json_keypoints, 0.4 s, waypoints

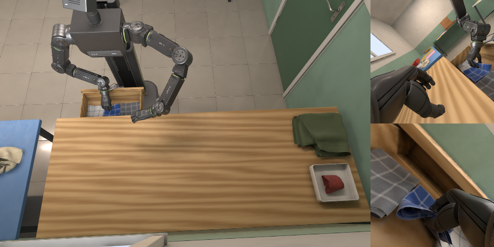R 287 -69 685, 14 0 -99, 99 1 14, 2, tips 13 32 104, 18 46 105, 3 46 105, -10 46 102, -24 46 92. L 477 181 915, 1 -34 -94, -3 94 -35, 44, tips 12 -11 104, 18 -67 105, 3 -68 105, -11 -68 102, -24 -70 91. Base. Camera 1063 432 2217, -38 2 -92, 5 100 0
{"right": {"points": [269.6, -69.1, 803.6, 275.7, -69.2, 683.2, 297.6, -68.9, 686.4], "thumb": [12.7, 31.6, 104.3], "index": [17.5, 46.3, 105.2], "middle": [3.4, 46.5, 105.3], "ring": [-10.3, 46.0, 102.3], "little": [-23.6, 46.4, 91.9]}, "left": {"points": [475.2, 222.1, 1027.5, 475.8, 210.7, 903.9, 477.6, 150.8, 925.9], "thumb": [12.4, -11.1, 104.4], "index": [17.7, -67.4, 105.2], "middle": [3.2, -67.7, 105.1], "ring": [-10.9, -68.0, 102.5], "little": [-23.6, -69.6, 91.3]}, "base": [0.0, 0.0, 0.000]}

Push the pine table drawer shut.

{"right": {"points": [267.8, -69.2, 804.2, 268.9, -69.2, 683.0, 303.6, -68.7, 688.4], "thumb": [12.7, 24.5, 104.3], "index": [17.6, 55.0, 105.0], "middle": [3.5, 54.2, 105.1], "ring": [-10.4, 54.7, 101.9], "little": [-23.6, 56.2, 91.8]}, "left": {"points": [475.3, 221.9, 1027.5, 475.8, 210.5, 903.8, 477.7, 150.6, 925.9], "thumb": [13.2, -10.4, 104.7], "index": [17.6, -67.6, 105.2], "ring": [-10.9, -68.2, 102.5], "little": [-23.5, -69.6, 91.2]}, "base": [0.2, 0.0, 0.000]}
